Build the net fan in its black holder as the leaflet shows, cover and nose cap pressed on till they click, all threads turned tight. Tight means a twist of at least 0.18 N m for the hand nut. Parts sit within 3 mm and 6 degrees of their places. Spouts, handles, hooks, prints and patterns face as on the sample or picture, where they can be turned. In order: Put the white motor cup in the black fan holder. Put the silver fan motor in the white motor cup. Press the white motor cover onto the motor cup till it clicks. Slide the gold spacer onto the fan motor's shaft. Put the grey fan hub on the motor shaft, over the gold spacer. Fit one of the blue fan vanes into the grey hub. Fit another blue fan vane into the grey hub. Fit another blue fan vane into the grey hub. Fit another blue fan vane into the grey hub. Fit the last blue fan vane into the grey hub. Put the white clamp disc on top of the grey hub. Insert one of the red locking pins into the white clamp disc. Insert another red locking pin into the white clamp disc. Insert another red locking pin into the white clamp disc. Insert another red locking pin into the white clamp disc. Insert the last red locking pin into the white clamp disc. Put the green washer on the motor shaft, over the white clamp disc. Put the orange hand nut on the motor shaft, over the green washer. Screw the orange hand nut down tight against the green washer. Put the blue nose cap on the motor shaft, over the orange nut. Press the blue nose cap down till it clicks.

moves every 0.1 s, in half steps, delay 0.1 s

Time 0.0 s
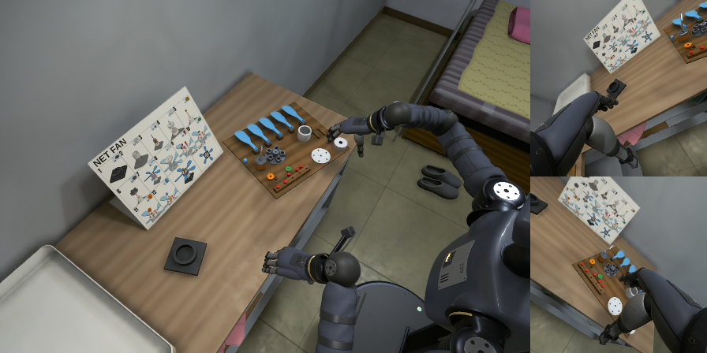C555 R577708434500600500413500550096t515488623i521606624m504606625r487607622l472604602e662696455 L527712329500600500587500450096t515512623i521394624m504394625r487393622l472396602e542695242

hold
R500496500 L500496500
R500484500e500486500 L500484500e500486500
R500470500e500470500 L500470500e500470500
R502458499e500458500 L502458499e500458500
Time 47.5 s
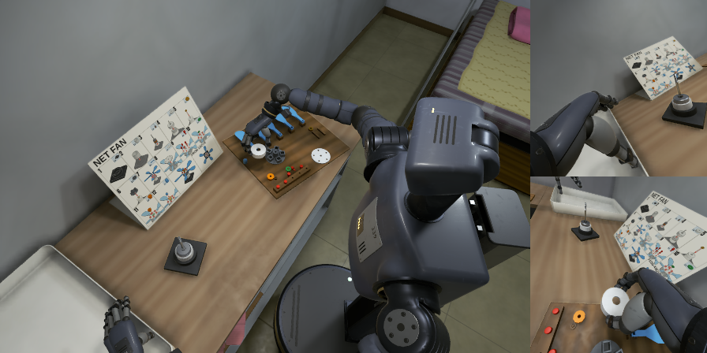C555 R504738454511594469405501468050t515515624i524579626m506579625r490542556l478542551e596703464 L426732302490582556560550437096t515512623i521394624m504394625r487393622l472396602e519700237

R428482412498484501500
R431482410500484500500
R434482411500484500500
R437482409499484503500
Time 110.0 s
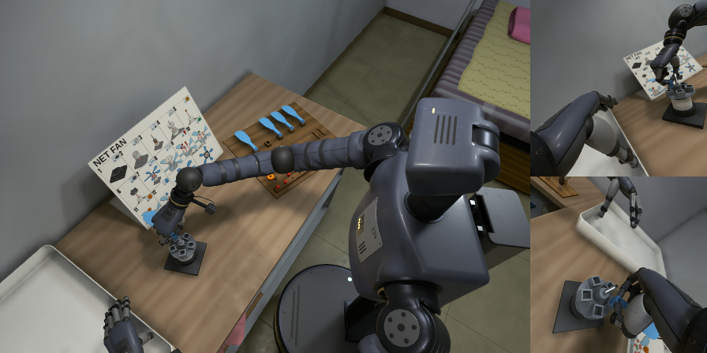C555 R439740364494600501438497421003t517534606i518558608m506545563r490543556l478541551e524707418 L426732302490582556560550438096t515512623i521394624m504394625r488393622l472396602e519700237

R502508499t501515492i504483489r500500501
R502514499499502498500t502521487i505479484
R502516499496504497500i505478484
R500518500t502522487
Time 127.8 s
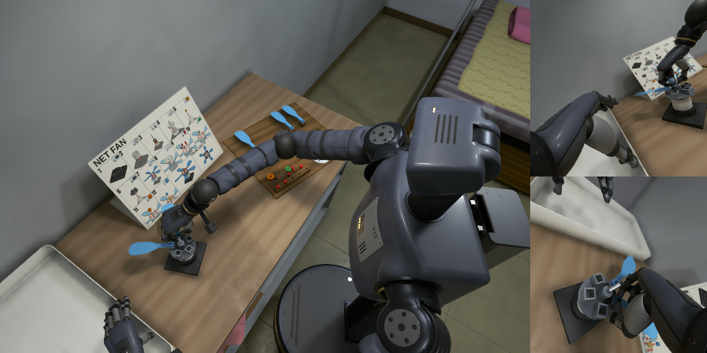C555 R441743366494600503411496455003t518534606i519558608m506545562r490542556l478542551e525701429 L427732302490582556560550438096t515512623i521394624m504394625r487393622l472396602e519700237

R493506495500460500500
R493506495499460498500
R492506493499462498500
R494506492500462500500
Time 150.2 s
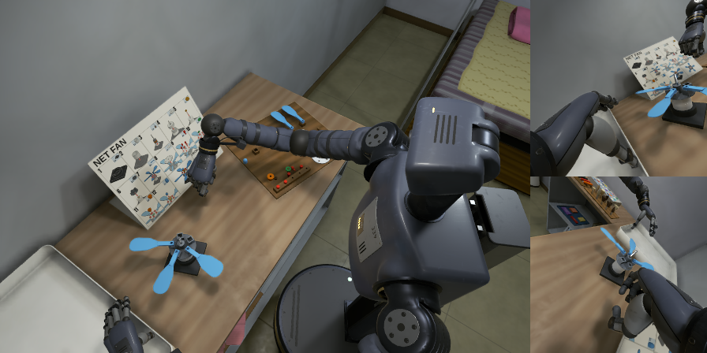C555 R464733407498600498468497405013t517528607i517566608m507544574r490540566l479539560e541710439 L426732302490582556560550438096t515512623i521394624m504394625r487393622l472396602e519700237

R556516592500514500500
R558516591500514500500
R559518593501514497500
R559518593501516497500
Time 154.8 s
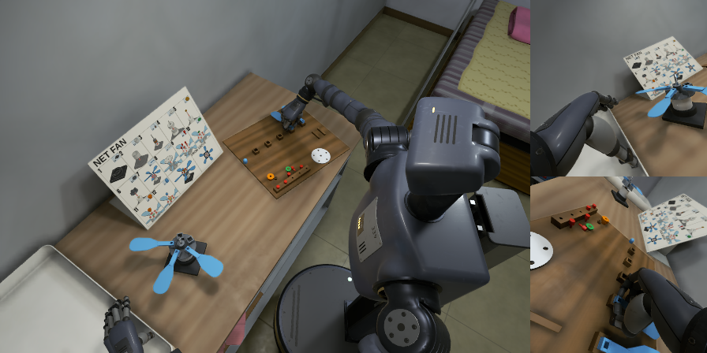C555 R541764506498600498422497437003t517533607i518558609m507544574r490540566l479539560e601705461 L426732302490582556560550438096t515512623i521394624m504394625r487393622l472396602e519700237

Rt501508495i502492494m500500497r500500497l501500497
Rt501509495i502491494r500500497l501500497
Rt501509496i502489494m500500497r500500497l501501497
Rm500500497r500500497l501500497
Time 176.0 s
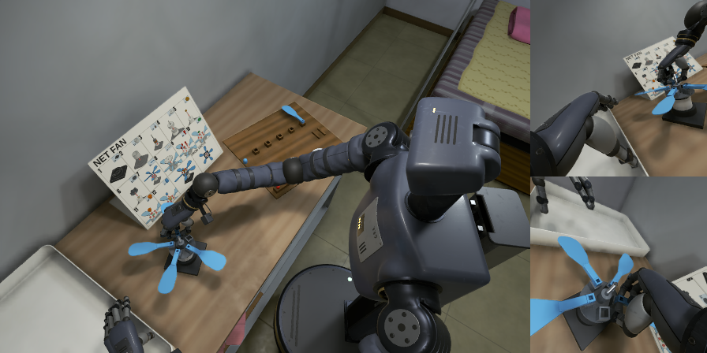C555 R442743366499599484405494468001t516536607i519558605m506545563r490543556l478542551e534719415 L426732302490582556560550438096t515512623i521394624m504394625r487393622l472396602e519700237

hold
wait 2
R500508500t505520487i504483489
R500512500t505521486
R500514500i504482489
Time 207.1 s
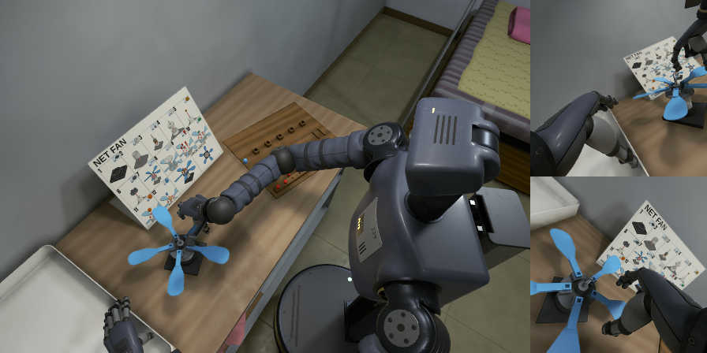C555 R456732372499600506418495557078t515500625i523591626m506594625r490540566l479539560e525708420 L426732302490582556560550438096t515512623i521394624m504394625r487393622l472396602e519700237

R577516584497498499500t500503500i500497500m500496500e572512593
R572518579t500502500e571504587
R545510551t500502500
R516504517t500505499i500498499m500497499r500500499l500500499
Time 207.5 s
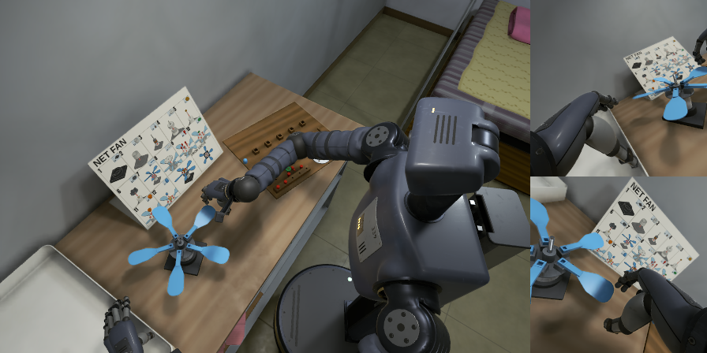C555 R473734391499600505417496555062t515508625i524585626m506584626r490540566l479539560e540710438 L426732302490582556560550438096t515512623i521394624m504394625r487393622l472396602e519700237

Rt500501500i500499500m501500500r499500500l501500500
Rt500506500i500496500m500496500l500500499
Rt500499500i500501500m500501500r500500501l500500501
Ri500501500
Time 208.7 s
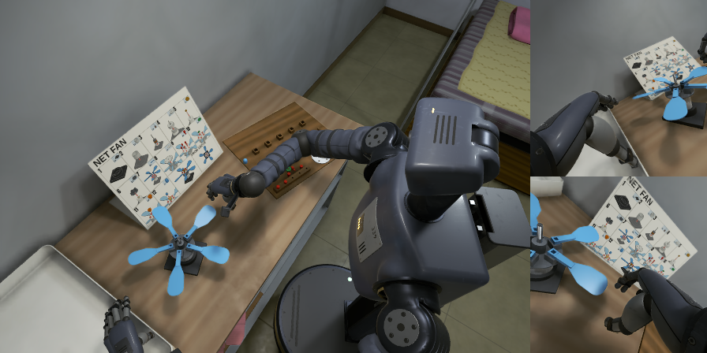C555 R475735394499600505417497555058t515510625i524583626m506584625r490540566l478539560e543712440 L426732302490582556560550438096t515512623i521394624m504394625r487393622l472396602e519700237

Re530562438
R500500500e529558432
Re529554428
Re528548421
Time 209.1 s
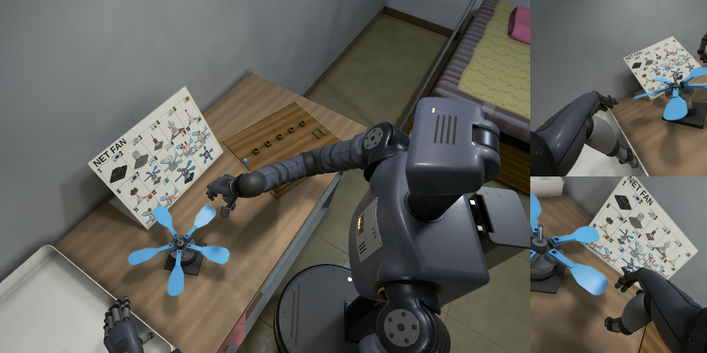C555 R475735394499600504417497555058t515510625i524583626m506584625r490540566l478539560e549724428 L426732302490582556560550438096t515512623i521394624m504394625r487393622l472396602e519700237

Re528544417
Re525538412
Re520526428
hold
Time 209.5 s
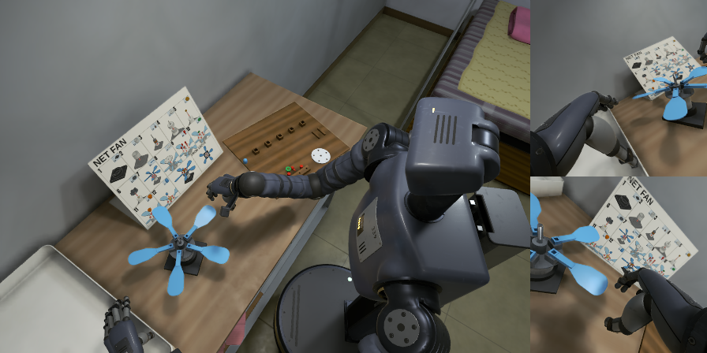C555 R475735394499600504417497555058t515510625i524583626m506584625r490540566l478539560e554733410 L426732302490582556560550438096t515512623i521394624m504394625r487393622l472396602e519700237

R501500502
R501500502
hold
R503500501
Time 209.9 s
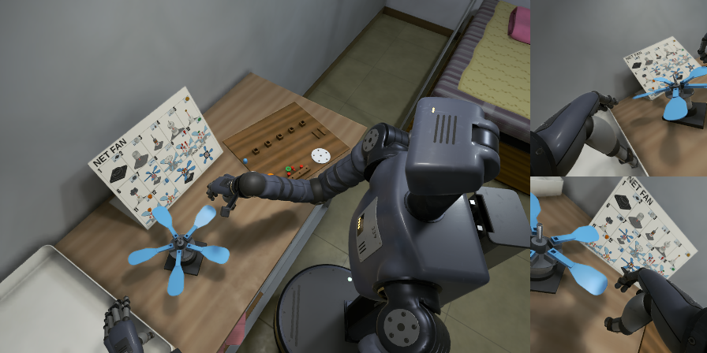C555 R475735394499600505417497555058t515510625i524583626m506584625r490540566l478539560e556734406 L426732302490582556560550438096t515512623i521394624m504394625r487393622l472396602e519700237

R526506527
R555514561e562512556
R574518583498498501500e584510573
R577518588
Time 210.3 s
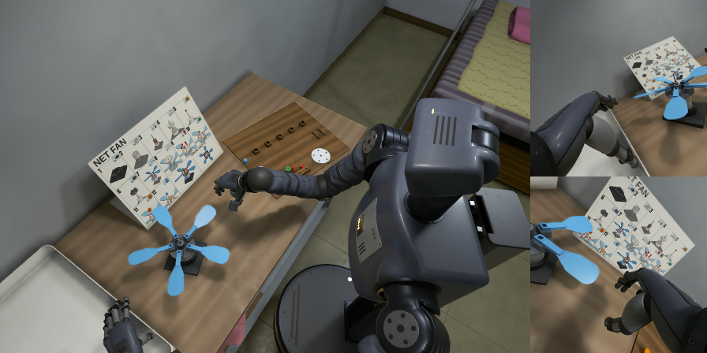C555 R483737402499600505417497555058t515510625i524583626m506584625r490540566l478539560e562736411 L426732302490582556560550438096t515512623i521394624m504394625r487393622l472396602e519700237

R576518586
R574518583499498498500
R574516583
R574516587
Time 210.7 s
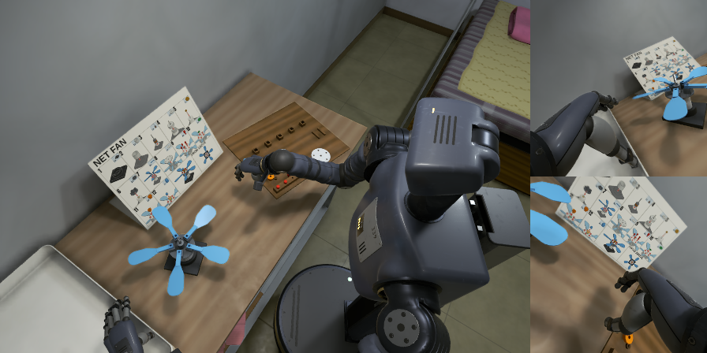C555 R499741420499600503416497554058t515510625i524583626m506584625r490540566l478539560e583736424 L426732302490582556560550438096t515512623i521394624m504394625r487393622l472396602e519700237

R576516586498500501500
R578516583498498501500
R581516579
R584516575
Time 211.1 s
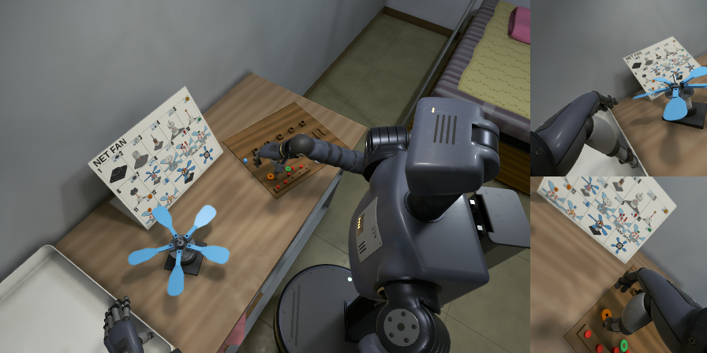C555 R515744438499600502415498553058t515510625i524583626m506584625r490540566l478539560e607730431 L426732302490582556560550438096t515512623i521394624m504394625r488393622l472396602e519700237

R590516570499500498500
R596516564499498498500
R599518558
R602518550500500500500
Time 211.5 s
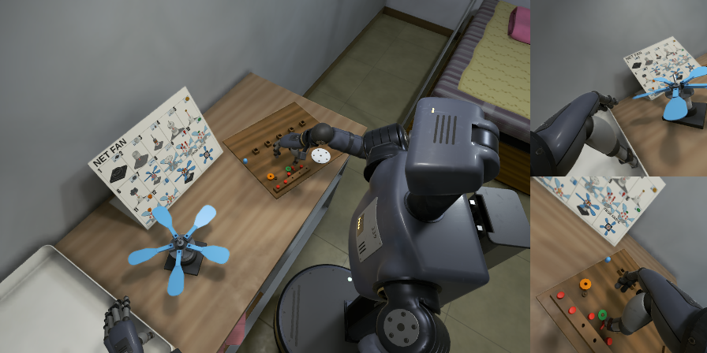C555 R535748453499600501415499552058t515510625i524583626m506584625r490540566l478539560e631720430 L426732302490582556560550438096t515512623i521394624m504394625r487393622l472396602e519700237

R602522543e583446444
R602526538499498498500e560470422
R589532531e534500411
R573536522500500500500e519504426
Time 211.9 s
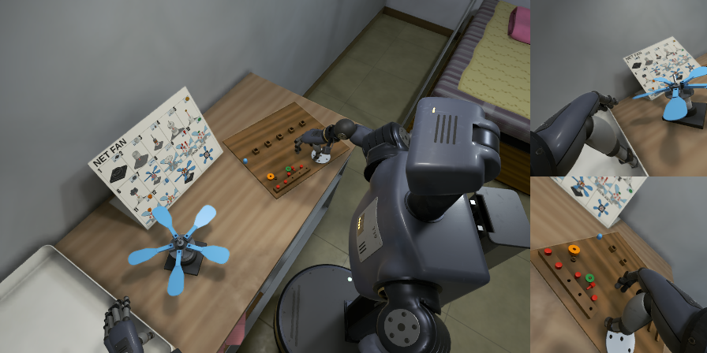C555 R556752462499600501414499551058t515510625i524583626m506584625r490540566l478539560e648709417 L426732302490582556560550438096t515512623i521394624m504394625r487393622l472396602e519700237

R552536513e515496456
R532534508
R514522504
hold
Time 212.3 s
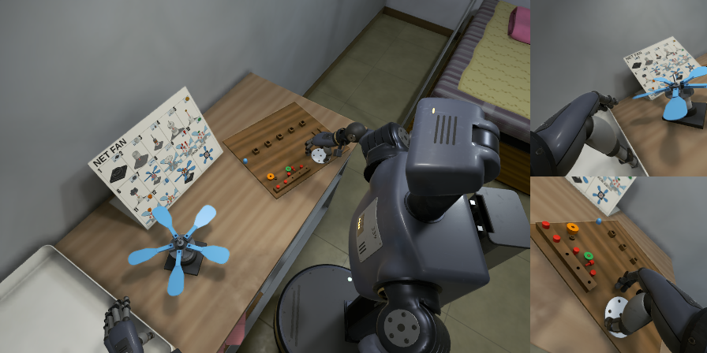C555 R566760464499600501414499552058t515510625i524583626m506584625r490540566l478539560e652709406 L426732302490582556560550438096t515512623i521394624m504394625r487393622l472396602e519700237

R500502500
hold
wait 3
R499500498
hold
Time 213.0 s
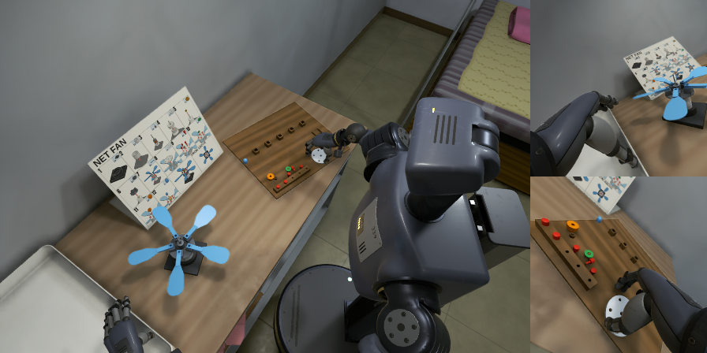C555 R566760465499600501414499552058t515510625i524583626m506584625r490540566l478539560e652709406 L426732302490582556560550438096t515512623i521394624m504394625r487393622l472396602e519700237

R499500498
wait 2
R501508497
R502518499
R507520505
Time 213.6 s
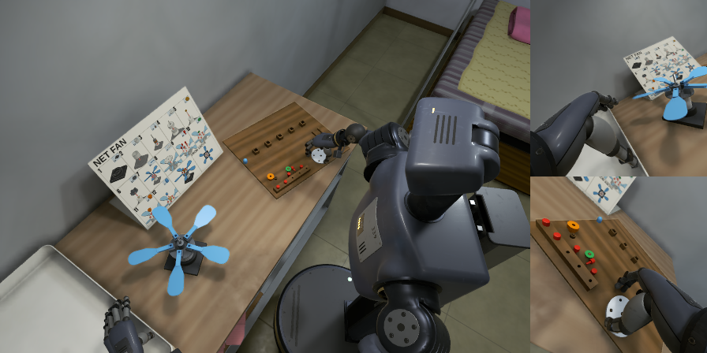C555 R566761464499600501414499552058t515510625i524583626m506584625r490540566l478539560e652710406 L426732302490582556560550438096t515512623i521394624m504394625r487393622l472396602e519700237

R515514515
R523506526
R529502532
R531502538
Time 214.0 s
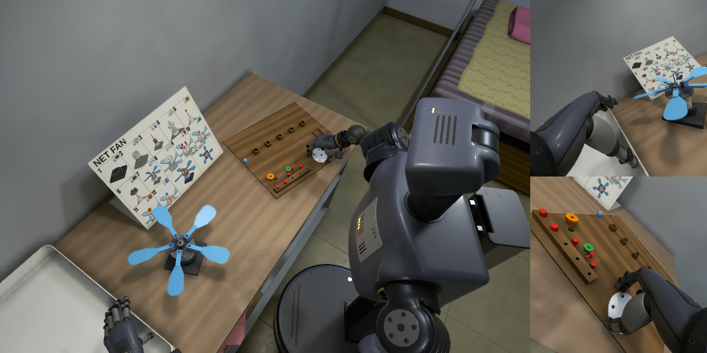C555 R568764466499600501414499551058t515510625i524583626m506584625r490540566l478539560e652708406 L426732302490582556560550438096t515512623i521394624m504394625r487393622l472396602e519700237

R533502541e502494508
R536502542e496506500
R536500542t499500500e496504502
R538500541e496506505
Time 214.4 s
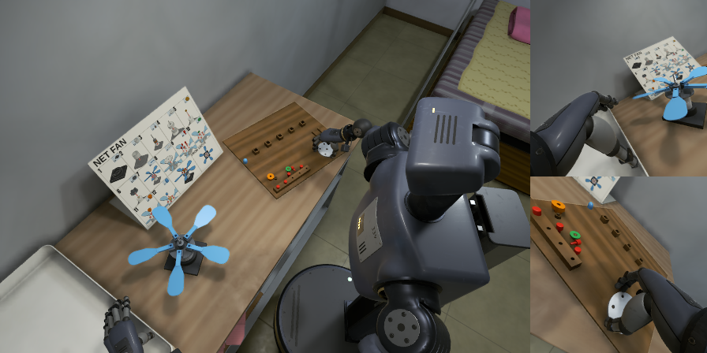C555 R575764475499600501414499551059t515510625i524583626m506584625r490540566l478539560e653707409 L426732302490582556560550438096t515512623i521394624m504394625r487393622l472396602e519700237

R536502542m500499501e488514504
R535502540e483520502
R535500540e484520504
R535502536e489510508
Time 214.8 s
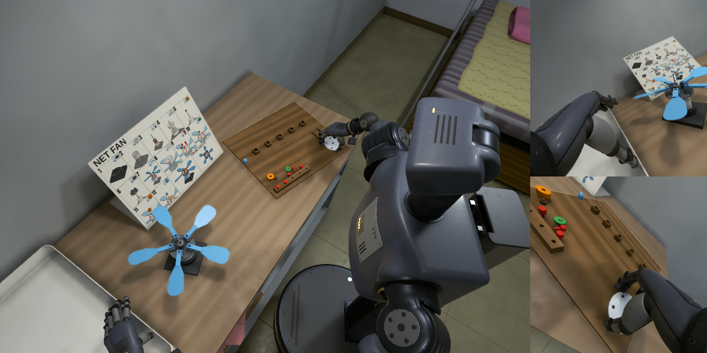C555 R582764483499600501414499551059t515510624i524583626m506584625r490540566l478539560e651709409 L426732302490582556560550438096t515512623i521394624m504394625r487393622l472396602e519700237

R534502534e496502514
R531502529t500501500e491506509
R528502526e484518504
R522502520e488512504
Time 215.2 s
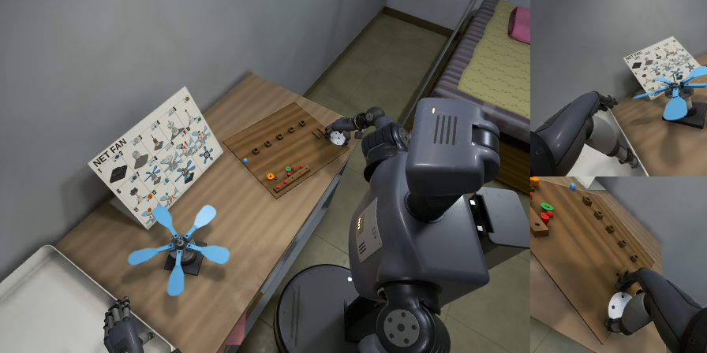C555 R590764490499600501414499551059t515510625i524583626m506584626r490540566l478539560e649711411 L426732302490582556560550438096t515512623i521394624m504394625r487393622l472396602e519700237

R517502516m500500499e497502506
R512500510e500498504
hold
Rm500499500
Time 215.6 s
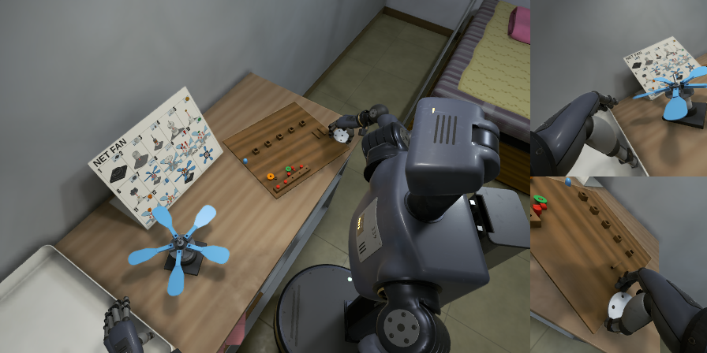C555 R594764494499600501414499551059t515510625i524583626m506584625r490540566l478539560e648712412 L426732302490582556560550438096t515512623i521394624m504394625r487393622l472396602e519700237

hold
Rt500496500i500505500m500504501
Rt500487500i500513500m500515500
Rt500483500i500517500m500519500
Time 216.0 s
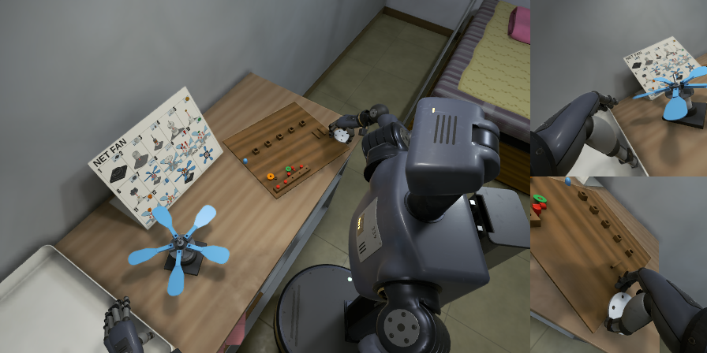C555 R594764495499600501414499552059t515510625i524583626m506584625r490540566l478539560e648712412 L426732302490582556560550438096t515512623i521394624m504394625r487393622l472396602e519700237

Rm500513500
Rm500504500
hold
hold
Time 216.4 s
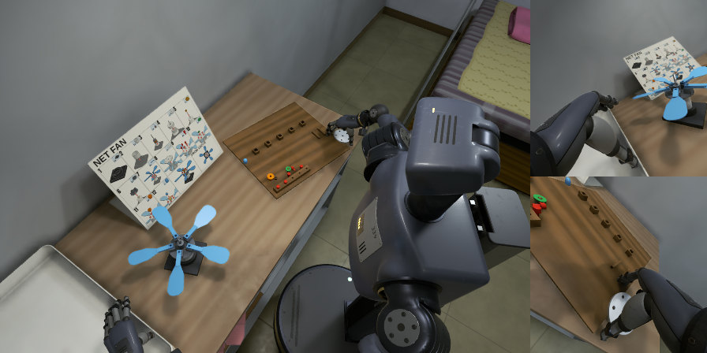C555 R594764494499600501414499552095t515492624i524602626m506602625r490540566l478539560e648712412 L426732302490582556560550438096t515512623i521394624m504394625r487393622l472396602e519700237

R501500502498502501500
R502498504498504501500
R502498504498506501500
R505498504498508501500
R506498508499512503500
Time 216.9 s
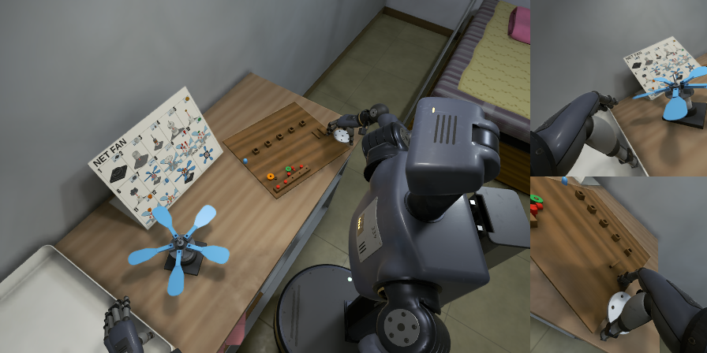C555 R594764495499600500416499554094t515492624i524602626m506602625r490540566l478539560e648712412 L426732302490582556560550438096t515512623i521394624m504394625r487393622l472396602e519700237

R509500509497516504500
R511500512496520502500
R512500514495522503500
R510500515496522505500
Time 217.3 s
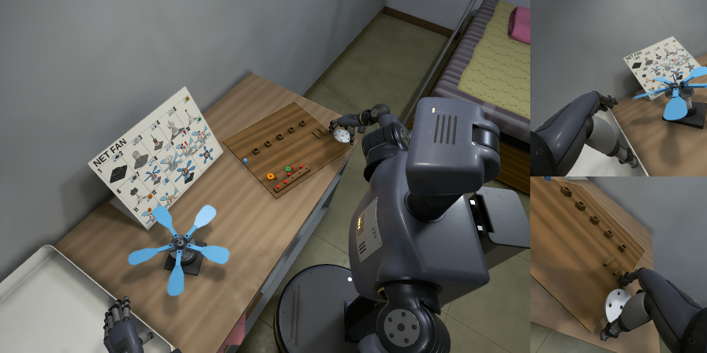C555 R596764497497600498422499563094t515492624i524602626m506602625r490540566l478539560e647713411 L426732302490582556560550438096t515512623i521394624m504394625r487393622l472396602e519700237

R512502514496522505500
R511508512496520502500
R507512510496518502500
R504512507
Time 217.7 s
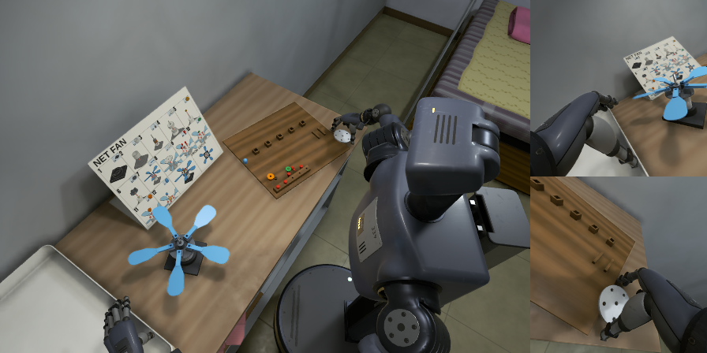C555 R598764500493600495433499574094t515492624i524602626m506602625r490540566l478539560e646714411 L426732302490582556560550438096t515512623i521394624m504394625r487393622l472396602e519700237

R501512502
hold
R502504499500500500500
hold
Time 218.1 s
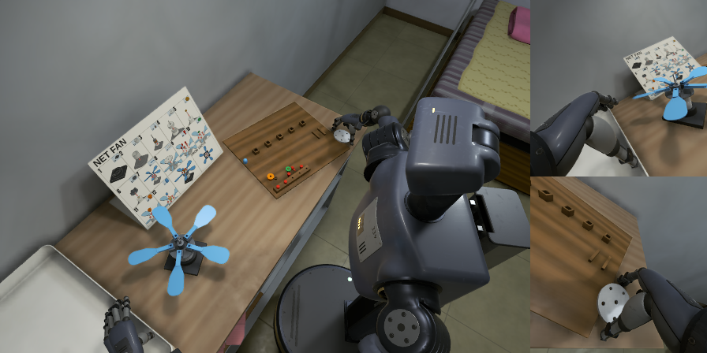C555 R599766501492600495437499577094t515492624i524602626m506602625r490540566l478539560e645715411 L426732302490582556560550438096t515512623i521394624m504394625r488393622l472396602e519700237

hold
Rt500504500i500498500m500496500
Ri500497500m500495500
Rt500504500i500497500m500495500
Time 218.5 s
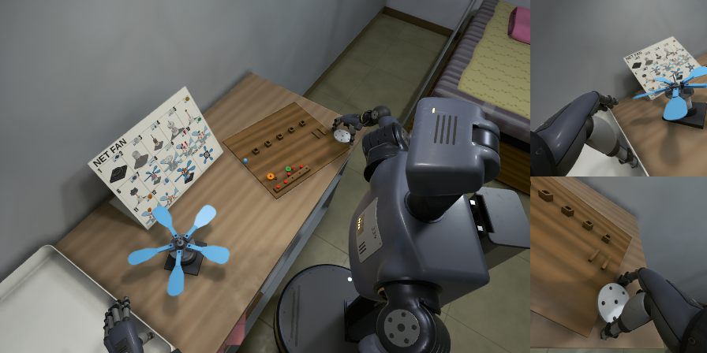C555 R599766501492600496437499577093t515494625i524601626m507601625r490540566l478539560e645715411 L426732302490582556560550438096t515512623i521394624m504394625r488393622l472396602e519700237

Rt500504500i500497500m500494501
Rt500504500i500497500m500494501
Rt500504500i500497500
Rt500504500i500497500m499495500
Rt500504500i500497500m499495500
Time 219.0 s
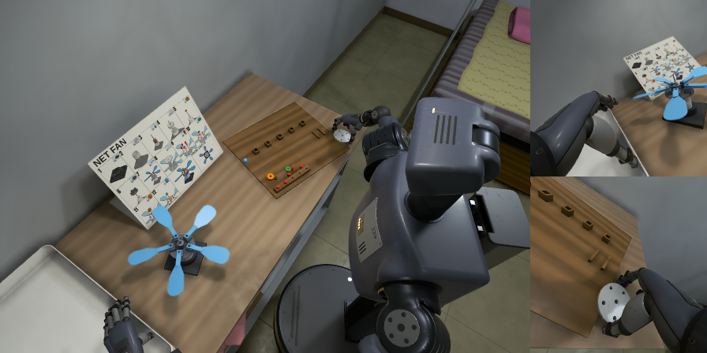C555 R599766501492600496437498577080t515501625i524595626m507597625r490540566l478539560e645715411 L426732302490582556560550438096t515512623i521394624m504394625r488393622l472396602e519700237

Rt500501500m500495500
Rt500499500i500502500m500495501
Rm500494501
Rm500495500
R501504497i500501500
Ri500501500m500495500
Rt500505500i500499500m500498500r500500499l500500499
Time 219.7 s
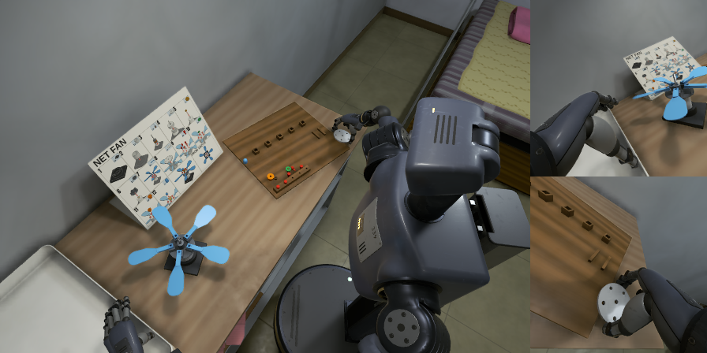C555 R599766501492600496437498577079t515500624i524596626m507593625r490540566l478539560e645715411 L426732302490582556560550438096t515512623i521394624m504394625r487393622l472396602e519700237

Rt500511500i499495500m500495500r500500497l500500497
Rt501515501i499493501m500493500l501500497
Rm500492500r500500497l501501497
Rt500514500i500493501m500489500r500500497l501501497
Rr500500497
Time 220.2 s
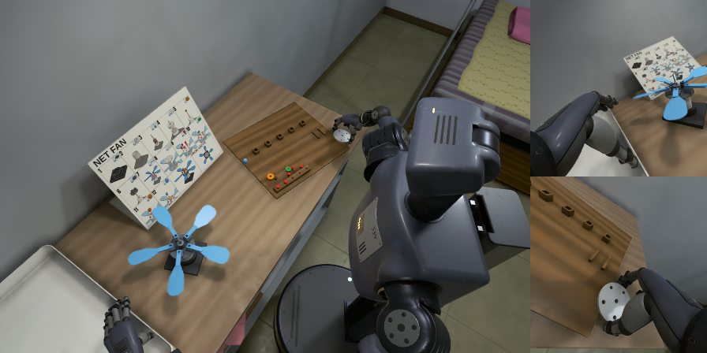C555 R599766500492600495437499577075t515504625i523594626m507593625r490540563l479540557e645715411 L426732302490582556560550438096t515512623i521394624m504394625r487393622l472396602e519700237

Ri500494500r500500497l500500498
R502502499r500500497l500500498
R502492499
R499480498r500501498l500501498
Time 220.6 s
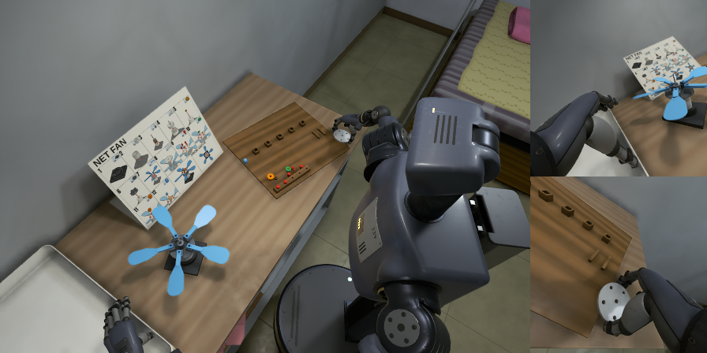C555 R599766501492600495437499577074t515504625i524593626m507593625r490540559l479540554e645715411 L426732302490582556560550438096t515512623i521394624m504394625r488393622l472396602e519700237

R489466501
R477456503
R454454502t501515500r500501499l500501499
R430456501500498500500
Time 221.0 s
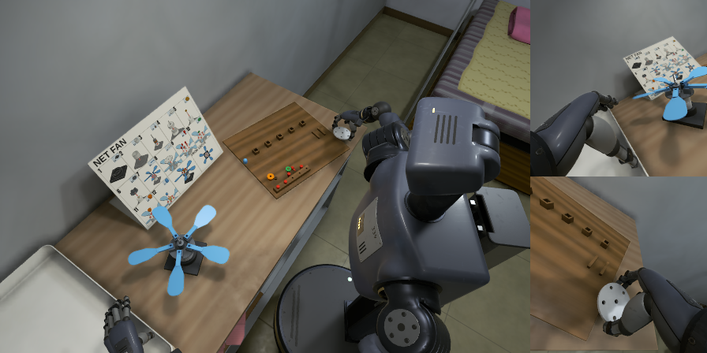C555 R597760501493600495437499577074t515503625i524593626m507592625r490541558l478541552e646714412 L426732302490582556560550438096t515512623i521394624m504394625r487393622l472396602e519700237

R410462501502496499500
R399468497502496499500t500515500r499501499
R393474491502496499500
R390476486502496499500
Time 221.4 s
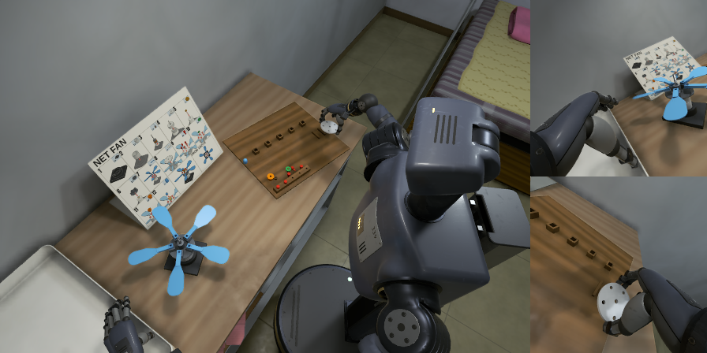C555 R582752501493600496435499576074t515503625i524593626m507592625r490541557l478542551e643715420 L426732302490582556560550438096t515512623i521394624m504394625r487393622l472396602e519700237

R390478482499494498500
R392480476500494500500
R394482471502496499500
R395484465502496499500
